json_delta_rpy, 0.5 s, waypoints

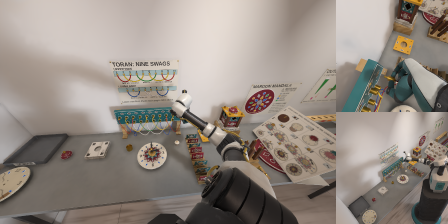R 443 -574 208, 60 10 -79, -55 -67 -50, 2, tips 18 34 106, 18 57 108, 6 45 64, -10 43 56, -22 41 51. Base. Head -45 35. Camera 56 -69 717, 58 -58 -58, -71 -71 0

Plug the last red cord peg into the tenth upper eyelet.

{"arm": {"position": {"x": 9.1, "y": -6.6, "z": -0.5}, "rotation": {"roll": 1.1, "pitch": 1.4, "yaw": -1.6}, "grip": 0.00, "thumb": {"thumb_x": 0.2, "thumb_y": 2.7, "thumb_z": -1.8}, "index": {"index_x": 0.8, "index_y": -5.0, "index_z": -2.6}, "middle": {"middle_x": 0.0, "middle_y": 0.0, "middle_z": 0.2}, "ring": {"ring_x": -0.1, "ring_y": 0.2, "ring_z": -0.3}, "little": {"little_x": 0.1, "little_y": 0.4, "little_z": 0.3}}}
